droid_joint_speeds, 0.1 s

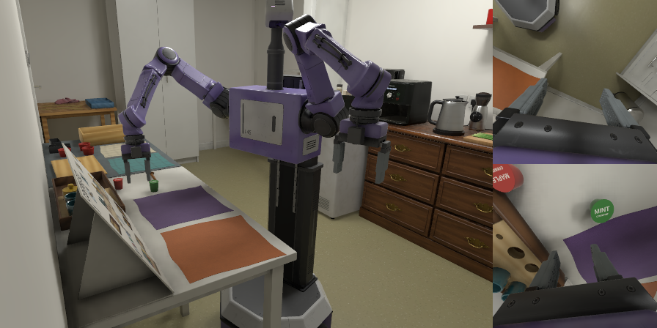R joints 143 38 18 109 -33 -51 -21, 497 -250 76, 9 18 -98, -88 47 0, 56. L joints 157 -14 -55 114 51 -78 -42, 349 477 234, 0 0 -100, 0 100 0, 94. Torso joints 659. Base. Camera 1108 788 503, -72 -63 -31, -66 75 1

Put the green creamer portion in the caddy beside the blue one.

[0.53, -0.06, -0.47, 0.57, -0.21, 0.25, 0.50, 0.41, 0.01, 0.00, 0.00, -0.02, 0.00, -0.03, 0.02, 0.00, -0.010, 0.000, 0.000, 0.00]
